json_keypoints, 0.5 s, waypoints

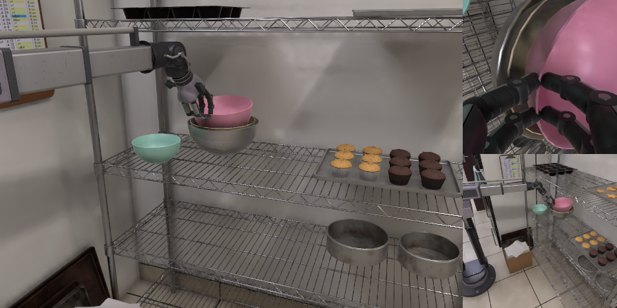R 234 940 158, 13 58 -80, 15 79 59, 0, tips 19 -5 146, 18 9 147, -18 8 147, -18 -7 145. Camera 783 -200 448, -35 88 -32, 93 37 -1
{"arm": {"points": [218.9, 870.8, 254.4, 232.9, 932.5, 151.9, 235.8, 948.3, 163.8], "thumb": [19.2, -5.3, 146.0], "index": [18.4, 9.0, 147.4], "middle": [-18.4, 7.8, 147.1], "ring": [-18.4, -6.8, 145.4]}}

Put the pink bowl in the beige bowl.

{"arm": {"points": [218.5, 878.5, 248.8, 231.6, 930.7, 141.0, 234.7, 947.5, 151.4], "thumb": [18.2, 3.7, 142.0], "index": [19.4, -10.1, 137.4], "middle": [-17.4, -9.3, 138.1], "ring": [-17.4, 5.2, 139.4]}}
